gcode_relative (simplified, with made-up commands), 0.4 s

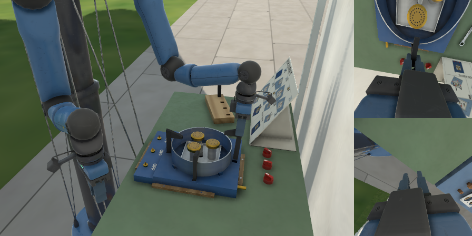R 328 -322 182, 0 0 -100, 94 -35 1, 24. L 525 177 174, -2 -6 -100, -34 94 -5, 12. Base. Camera 832 -678 768, -48 71 -52, 83 55 -1

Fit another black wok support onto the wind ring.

T2 G91 G1 X-0.8 Y-2.0 Z-3.5 A-0.2 B0.0 C-0.1 S0.0
